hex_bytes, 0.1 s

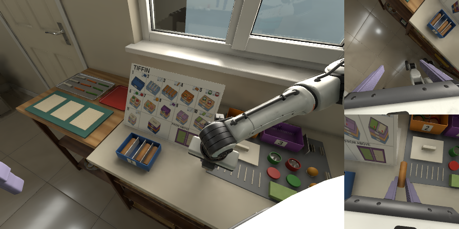R 133 513 277, 14 94 29, 90 0 -44, 25. L -348 286 83, 0 100 0, 91 0 41, 128. Base. Head -24 44. Camera 581, 0 70 72, 100 0 0

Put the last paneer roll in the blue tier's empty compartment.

7BA77B7828117DC806CED800800800800800800000800800800800800
